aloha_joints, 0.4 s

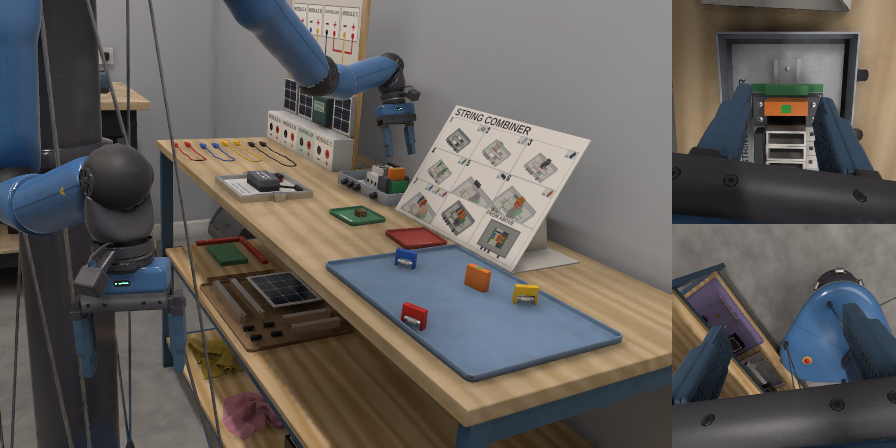R joints 11 -13 127 0 -107 -138, 359 -268 54, 11 -2 -99, -79 -61 -8, 94. L joints 86 47 51 20 -104 59, 193 795 126, 32 -14 -94, -61 -79 -9, 53. Torso joints 761. Base. Camera 888 -737 472, -47 82 -32, 85 52 8
[1.505, 0.826, 0.889, 0.349, -1.822, 1.035, 0.57, 0.188, -0.234, 2.213, 0.000, -1.863, -2.409, 1.00, 0.761, 0.000, 0.000, 0.000]

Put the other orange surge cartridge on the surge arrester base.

[1.496, 0.735, 1.175, 0.404, -1.925, 0.484, 0.62, 0.188, -0.234, 2.212, 0.000, -1.863, -2.409, 1.00, 0.761, 0.000, 0.000, 0.000]
